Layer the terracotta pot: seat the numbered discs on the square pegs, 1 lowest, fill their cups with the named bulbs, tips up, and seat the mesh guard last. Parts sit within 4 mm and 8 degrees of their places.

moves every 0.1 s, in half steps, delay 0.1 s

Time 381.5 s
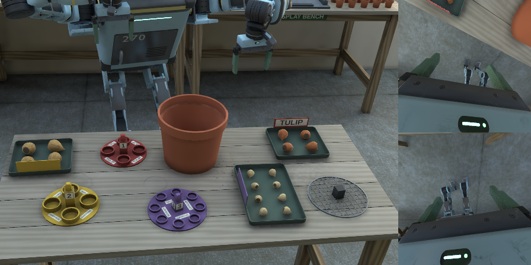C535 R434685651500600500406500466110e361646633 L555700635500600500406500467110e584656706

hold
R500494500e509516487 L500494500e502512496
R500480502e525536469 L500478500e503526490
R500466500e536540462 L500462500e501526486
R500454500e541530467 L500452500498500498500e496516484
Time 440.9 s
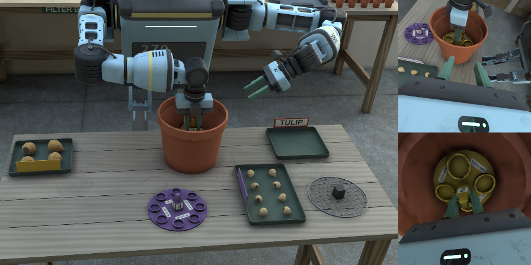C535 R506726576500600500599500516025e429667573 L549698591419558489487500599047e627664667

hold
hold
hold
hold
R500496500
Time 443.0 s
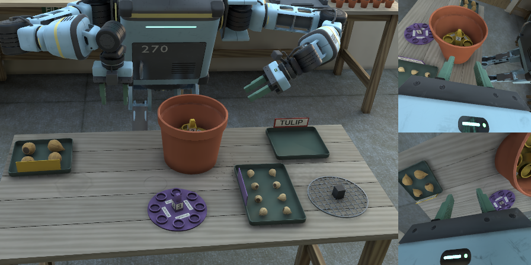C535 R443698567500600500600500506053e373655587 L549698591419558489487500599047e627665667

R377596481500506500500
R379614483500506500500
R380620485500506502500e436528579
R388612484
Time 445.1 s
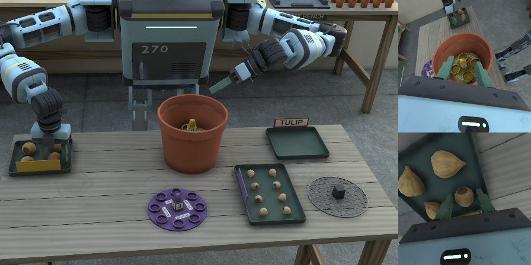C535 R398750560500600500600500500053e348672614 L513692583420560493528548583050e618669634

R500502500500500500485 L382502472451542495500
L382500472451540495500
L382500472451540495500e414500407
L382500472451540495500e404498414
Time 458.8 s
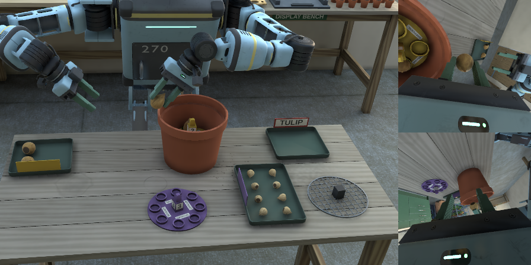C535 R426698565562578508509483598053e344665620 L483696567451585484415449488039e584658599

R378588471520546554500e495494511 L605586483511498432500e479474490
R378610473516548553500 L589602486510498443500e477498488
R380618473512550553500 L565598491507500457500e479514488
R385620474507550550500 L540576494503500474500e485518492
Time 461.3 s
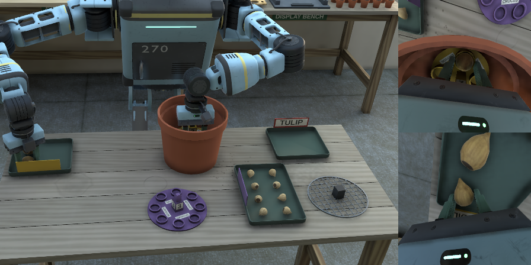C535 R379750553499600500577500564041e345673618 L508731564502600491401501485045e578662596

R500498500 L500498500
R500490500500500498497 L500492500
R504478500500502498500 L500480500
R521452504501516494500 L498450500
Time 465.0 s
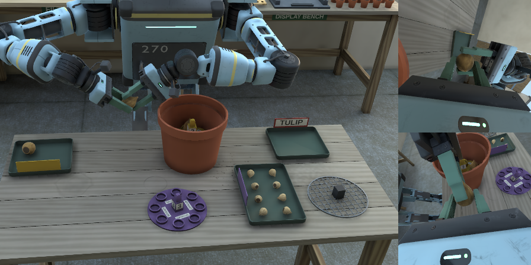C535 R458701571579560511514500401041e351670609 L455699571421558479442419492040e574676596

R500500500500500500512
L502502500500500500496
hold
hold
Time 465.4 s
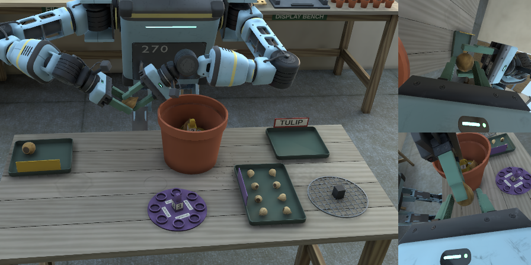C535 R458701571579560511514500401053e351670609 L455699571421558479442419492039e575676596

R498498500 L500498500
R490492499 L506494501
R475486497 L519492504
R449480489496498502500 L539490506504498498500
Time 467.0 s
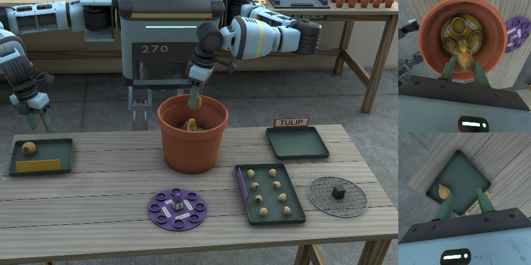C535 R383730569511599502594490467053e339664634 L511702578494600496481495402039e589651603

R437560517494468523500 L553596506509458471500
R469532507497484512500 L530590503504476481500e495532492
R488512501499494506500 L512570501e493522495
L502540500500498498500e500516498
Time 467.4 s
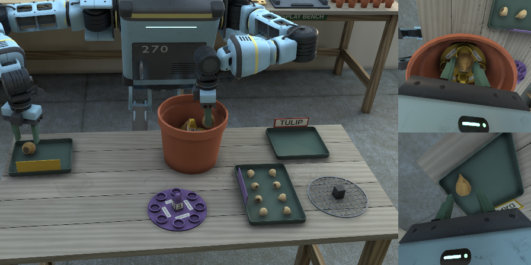C535 R374739571500600500598500482053e338664636 L518719579509600500501500400039e588656602

L500518500e502510500
hold
hold
hold
R500504500 L500502500
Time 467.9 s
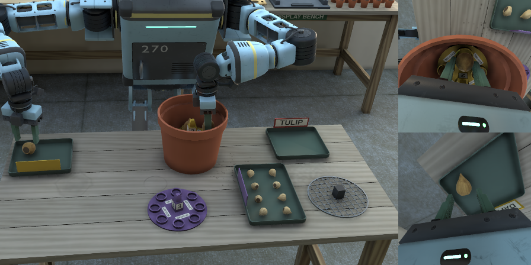C535 R374739571500600500598500483053e338664636 L518723579509600500502500400039e587658601

R498510500 L498508500498500500500
R498524500 L498518500
R498536500 L498526500
R500542500 L500530500
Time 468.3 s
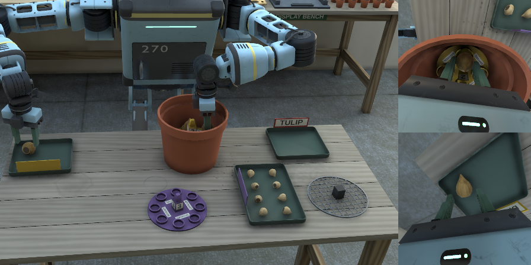C535 R374743571500600500598500482053e338665636 L518726579509600499502499400039e587659601

R500538500 L500528500
R500528500500502500500 L500522500
R500514500 L500510500
hold
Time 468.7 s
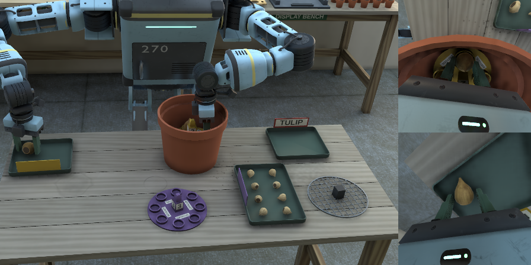C535 R374750571500600500598500482053e339667634 L518731579509600499502499400039e587663601

R500500500500500500486 L500500500500500500510
R500500500 L500500500500500500506
hold
hold
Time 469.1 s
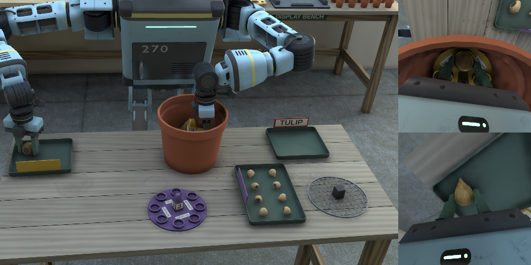C535 R374750571500600500598500482041e339667634 L518731579509600499502499400045e587663601

R500498500
R500492500500500500497 L500494500
R506480499500502498500 L500480500
R526452495501510492500 L498450500
R549420489502520486500 L496420498498496502500
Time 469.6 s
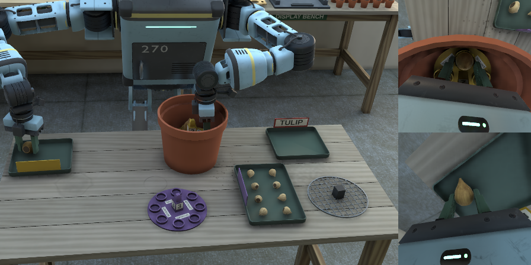C535 R375747571501600500598499480041e339666634 L518728579509600500502499400045e587660601

R580396481507532475500 L486398498499486508500e503444506
R608384476511544467500 L470388497502472516500
R620378473514548464500e515494452 L445390494505454528500
R626380475520550464500e520492444 L426400490508440539500
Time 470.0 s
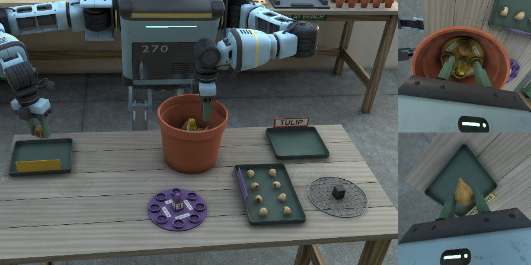C535 R394724567521598502587482454041e340665628 L513705578500600500517500401045e587649602

R627394480524550463500e524494441 L418430489515432543500
R626416491526548463500 L418462489521428544500
R623446503530546465500 L416484489527428545500
R620474515532544464500 L416496489531432545505
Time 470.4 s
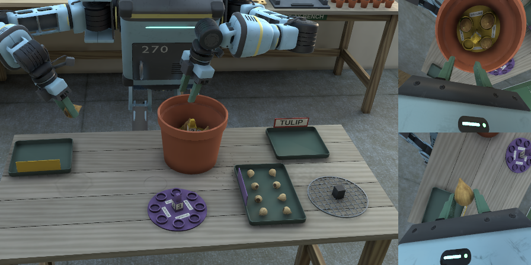C535 R421702564549587507558474423041e345665617 L495692576467594503561524424045e585652601

R621494523536544464500 L414502489537436542500
R617502526539542466500 L414502489543438542500e489540491
R605504523537534470500 L416502489549442541500e483544490
R589502521531526475500 L424502488548450539500e485548492
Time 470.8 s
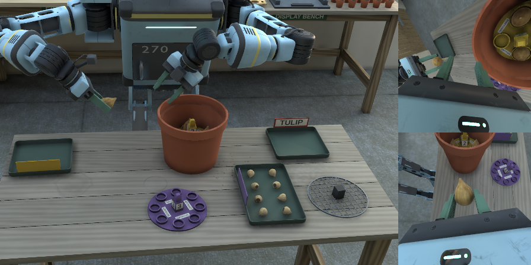C535 R444700568569572510528485405041e348667613 L479692574440580506574557465050e583658599

R558504514522518482500 L443502490537464530500
R529502507511510491500 L461500494526476521500
R510502503504504496500 L478500498515488512500
hold
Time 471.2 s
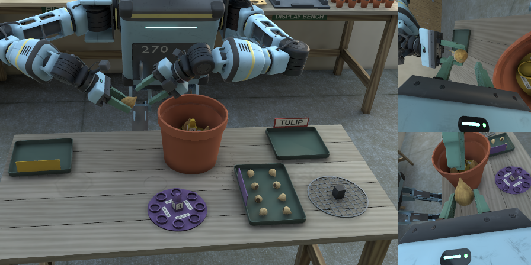C535 R458701571579560511513500401041e351671609 L466692572422562507563578505050e580666597

hold
hold
L496504500
L490506501
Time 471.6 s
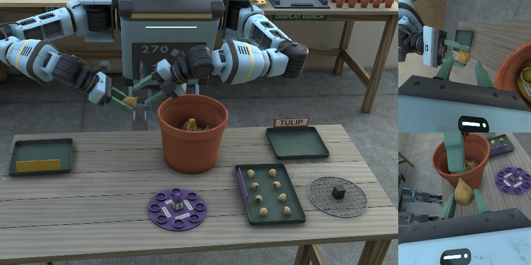C535 R458701571580559510513500401041e351671609 L465692572421560507561579508050e580667597

L480514498500500498500
L470522497
L463528496
L467528495
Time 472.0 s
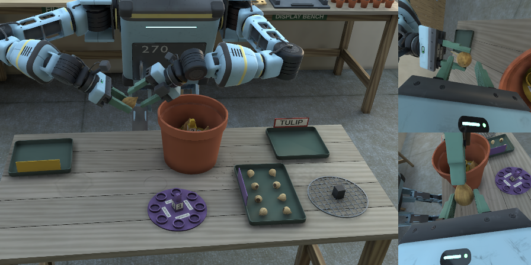C535 R458701571580559510513500401041e350671609 L458696571421561507562578508050e574669595

L477518496
L488510497
hold
L500502500500500500486
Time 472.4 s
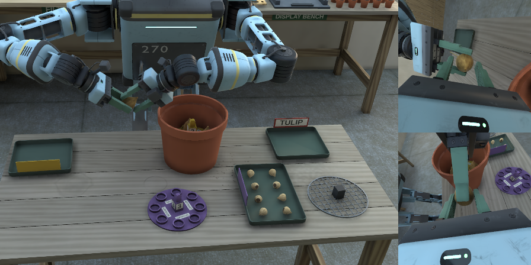C535 R458701571580559510513500401041e350671609 L455699571421561507562578508050e571670594

L500500502
hold
hold
R500498498500500500512
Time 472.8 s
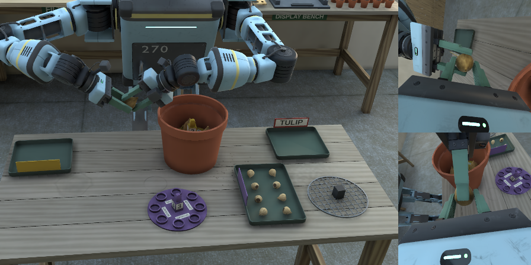C535 R458701571580559510513500401041e351671609 L455699571421561507562578508039e571670594

hold
R500500500
hold
R498500500 L502498500
R490494499 L508494499
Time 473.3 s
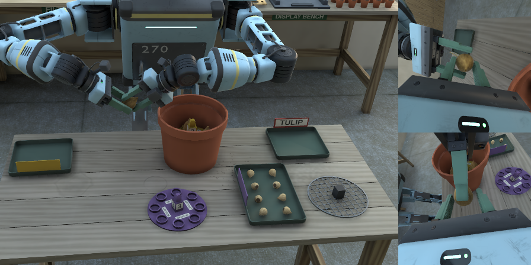C535 R458701571580559510513500401053e351671609 L455699571421561507562578508039e571670594

R482486498 L516492498
R474486497 L532490501502498498500
R470490497 L547490503509492493500
R480496498 L559494506522480482500
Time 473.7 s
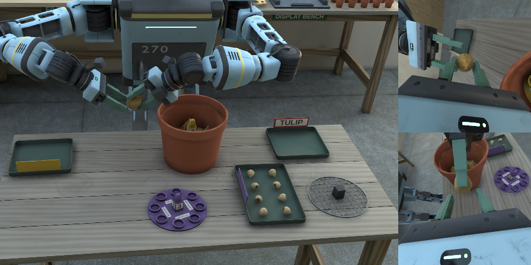C535 R452698570580559510513500401053e348670612 L462697571423563507563577512039e577668596

R494502499 L565498507535466470500
L567498509544452463500
L569500509546442459500
L569504509543438455500
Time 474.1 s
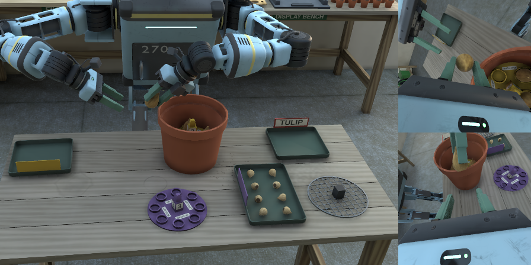C535 R452698570580559510513500401053e348670613 L477697573440580504568549555039e582655599

L567510509540434456500e499426510
L559534508534430456500e489436507
L551562507530428459500
L535586504522434463500
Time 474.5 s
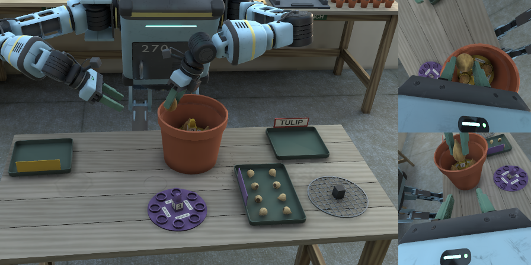C535 R452698570580559510513500401053e348669613 L489702574464593502544514589039e582643600

L518596502513446468500
L508580501508466479500
L502556500503482492500
L500528498
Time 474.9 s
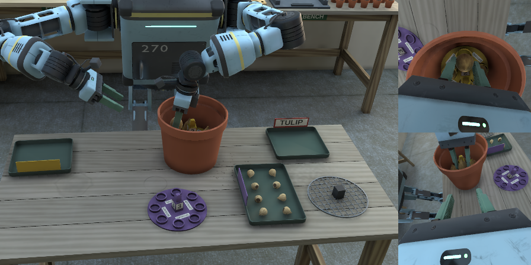C535 R451698570580559510513500401053e348669613 L493722575482598502511500599039e573644596

L500510500
L500500500
L500500502500500498500
hold
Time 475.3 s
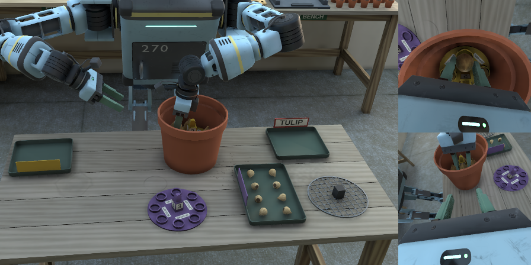C535 R452698570580559510513500401053e348669613 L493723575483598501510500599039e573645596

hold
L500502500
L498506500502500500500
L498516500
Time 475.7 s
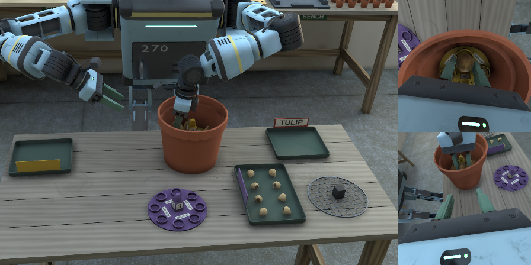C535 R452698570580559510513500401053e348669613 L493723575483599502510500599039e573645596

L500526500502500500500
L500530500
L500528500
L500520500
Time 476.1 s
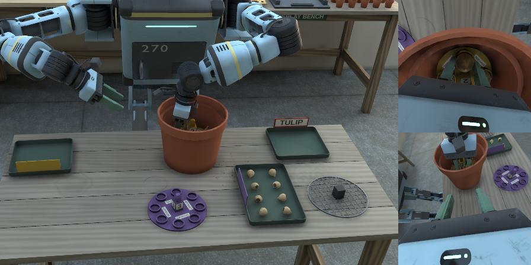C535 R452698570580559510513500401053e348669613 L493729575483599503510499599039e572648595

L500512500
hold
L500500500500500500506
hold
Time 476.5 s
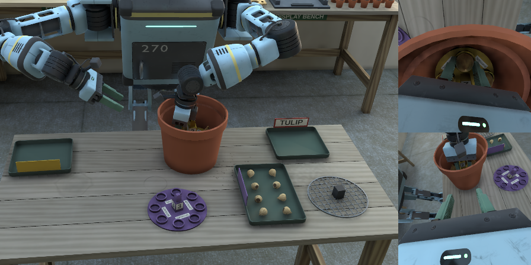C535 R452698570580559510513500401053e348669613 L493731575483599503510499599040e572650595

hold
hold
L500498500
L500492500
L500480500e498482502
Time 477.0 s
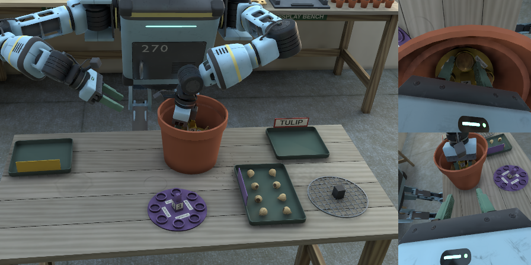C535 R452698570580559510513500401053e348669613 L493731575483599503510499599045e572649595

L500452502
L506422501
L525398503
L547392509
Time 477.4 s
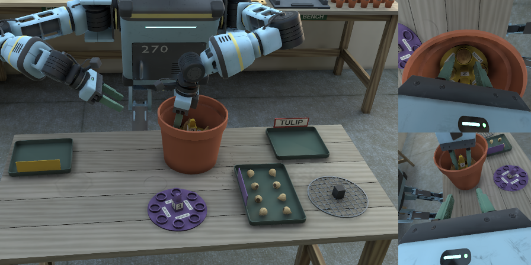C535 R451698570580559510513500401053e348669613 L494718575483599503510499599045e573643597

L574406514
L592430518
L586460517
L570484513
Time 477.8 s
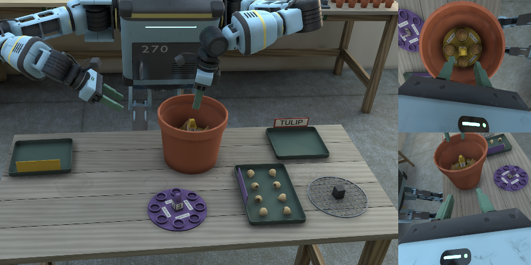C535 R452698570580559510513500401053e348669613 L513699578483599502510499599045e592634610

L541498508502502500500e531500525
L516502502
hold
hold
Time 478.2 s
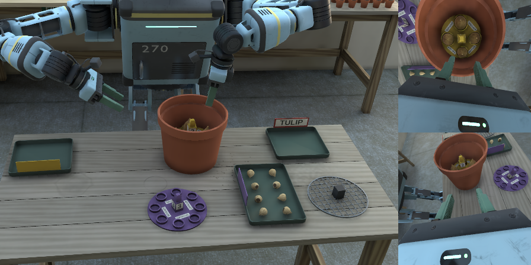C535 R452698570580559510513500401053e348669613 L518698579483598503511498599045e596634613

hold
hold
B507505500
B518513499
B529521499
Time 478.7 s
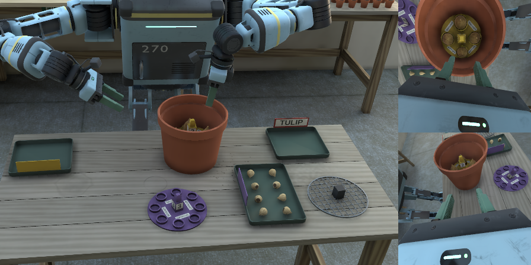C535 R452698569580559510513499401053e351669610 L519698578484599503511499599045e599634610

B534525499
B533524499
B525518499
B512508499
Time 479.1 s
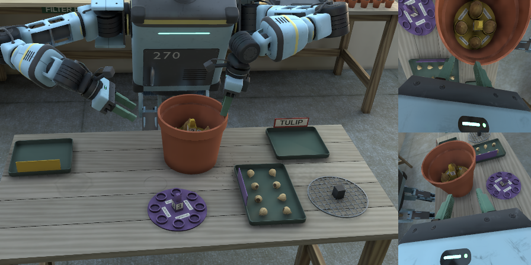C535 R465699556580559510513500401053e362669598 L532699564483598504511498599045e610634597

hold
hold
hold
hold
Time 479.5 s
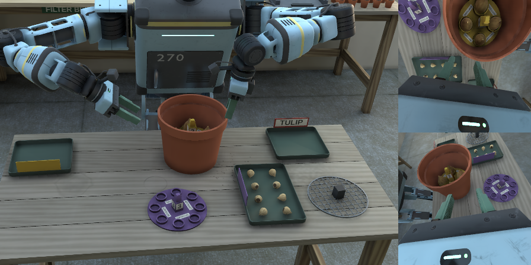C535 R465698555580559510513500401053e362669598 L532698564483599504512498599045e610634597

hold
hold
hold
R505500493498500504500 L504500500498506500500
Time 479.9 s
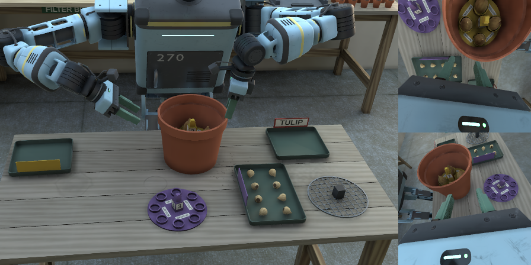C535 R466698555580559510513500401053e362669598 L532698564483599504512498599045e610634597

R512500483495498511493 L512500497498516498490
R530504461490494523500 L525502491494538497500
R550512438484488538500 L539508486489562495500
R566534419481484552500 L554530482487580495500
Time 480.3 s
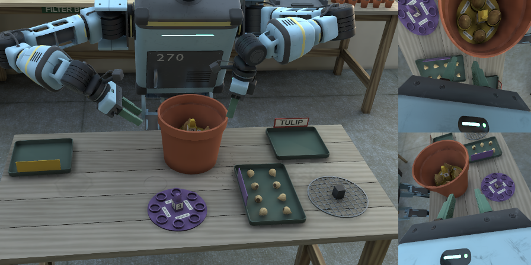C535 R469699551574566509515497401046e367669591 L535698563485599503526501597035e611635597

R575562408480482560500 L562556479485592494500e525540509
R574588406480480560500 L560584482487596491500e521542506
R573606408482480560500 L554604482489596491500
R562602419486482554500 L543606485491590493500
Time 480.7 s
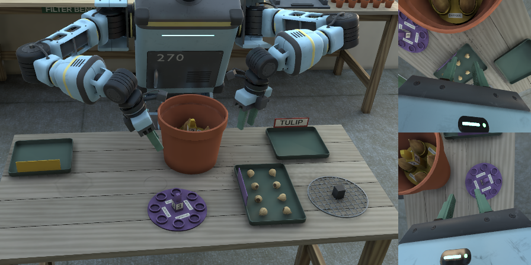C535 R486714529535594505533493406046e405666562 L549713558493600502585505553035e617647599

R555590430489482547500 L531602491493584493500
R541568447492486535500 L518592496493574493500e497538490
R525546467494492523500 L508580497495564494500e488530485
R510524481497496512500 L502556500498548496500
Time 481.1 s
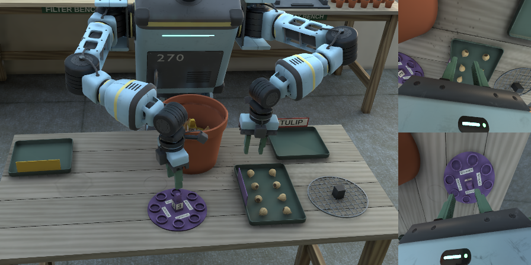C535 R496730516506600502544499410046e429668557 L554732556498600501600502501035e617655598

R503510494498498504500 L498526500498524498500
L500510500498508498500
L500502500
L500500500500500500500
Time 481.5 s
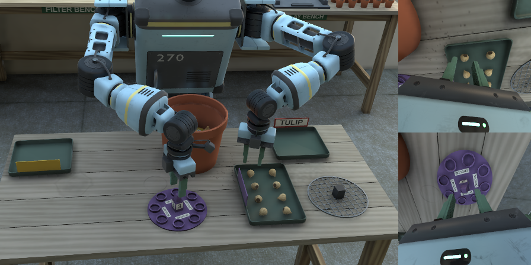C535 R497733514500600500546500411046e435669557 L555740556500600500598500478035e616658596

hold
hold
R500506500
R500512498
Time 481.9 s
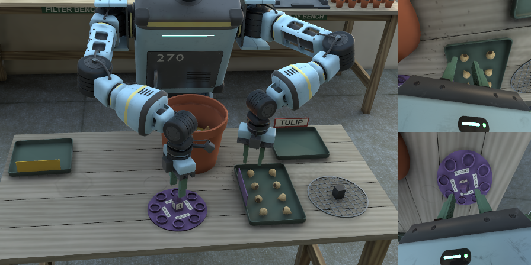C535 R497733514500600500546500411046e435669557 L555740556500600500597500478035e616658596

R500528498
R498544498500498500500
R498556500
R500556500
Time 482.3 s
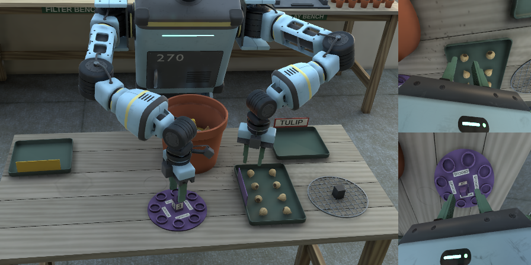C535 R497741513500600500547500412046e436674558 L555740556500600500598500478035e616658596

R502542500
R500526500
hold
R500504500500500500470
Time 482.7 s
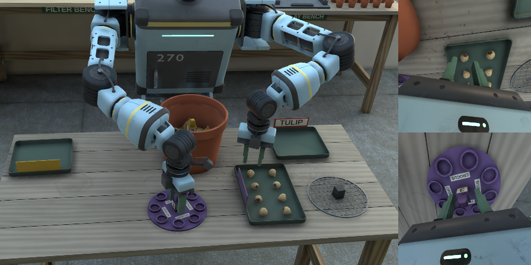C535 R497749513500600500547500412046e437677558 L555740556500600500598500478035e616658596

hold
hold
hold
R500498500
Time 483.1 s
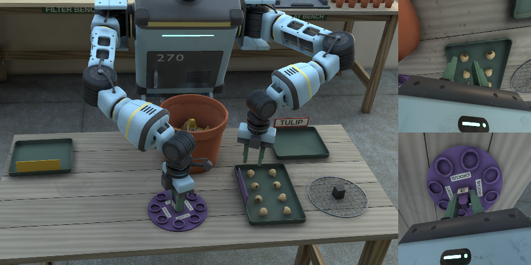C535 R497749513500600500547500412025e437677558 L555740556500600500598500478035e616658596

R500492500
R500478500
R500450500e491466495
R500420500
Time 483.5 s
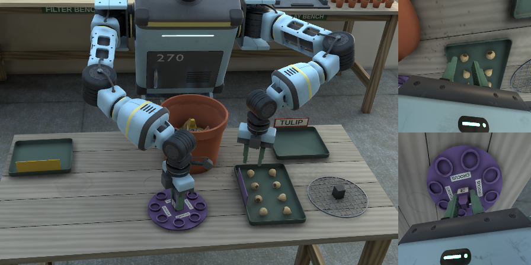C535 R497746513500600500547500412025e436674558 L555740556500600500598500478035e616658596

R500396500
R500384502
R501376508500496500500
R504378520500488500500
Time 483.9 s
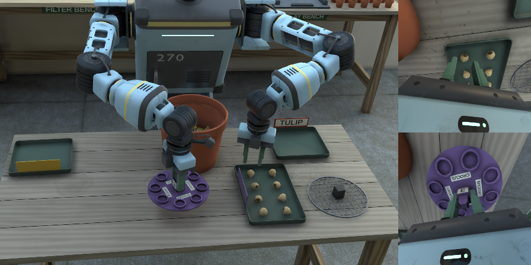C535 R497726513500600500547500412025e434664557 L555740556500600500598500478035e616658596

R509376547500472500500
R512380577502456500500
R513400601502444500500
R516422617500436500500
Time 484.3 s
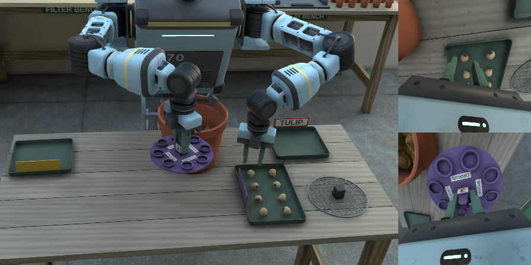C535 R499696526500600500567500426025e428648558 L555740556500600500598500478035e616658596

R517454621500432500500
R517482621502432500500
R519502623502430500500e504498500
R519518621502432500500e514502499
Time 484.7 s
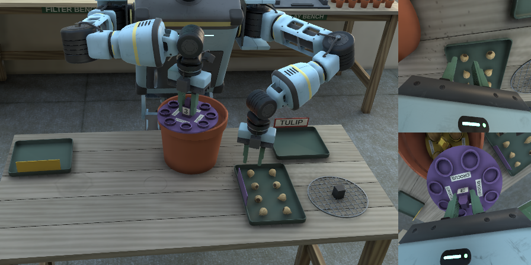C535 R502688552500600499595499468025e427645559 L555740556500600500598500478035e616658596

R518544609502440500500
R514562591502450500500
R510554559502466500500
R505532530502482500500
